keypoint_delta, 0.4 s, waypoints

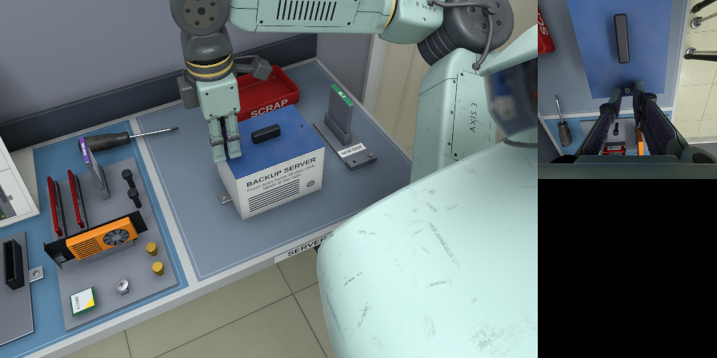R -93 477 476, 0 100 0, 34 0 -94, 18. Camera 611, -3 77 64, 100 4 0

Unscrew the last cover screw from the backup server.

R502499506535501495463501506
